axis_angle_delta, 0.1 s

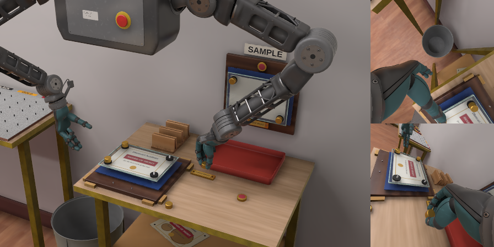R 104 -236 106, 0 -1 -100, 63 78 -1, 17, tips 15 29 124, 23 61 125, 6 60 125, -10 42 56. L 89 240 94, 0 -87 -50, 0 -50 87, 96, tips 15 12 123, 24 -106 124, 6 -106 125, -10 -41 66. Base. Camera -1231 -764 1025, 80 36 -47, 42 -91 1

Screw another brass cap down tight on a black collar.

right position: -2.1 5.2 0.0; rotation: 0.01 -0.01 1.00 9.6; gripper: 0.2; thumb: 0.0 0.8 -0.2; index: -0.1 -0.4 -0.1; middle: 0.0 -0.5 -0.2; ring: 0.0 0.0 0.0
left position: 0.0 0.0 0.0; thumb: 0.0 0.0 0.0; index: 0.0 0.0 0.1; middle: 0.0 0.0 0.0; ring: 0.0 0.0 0.0
base: 0.0 0.0 0.0
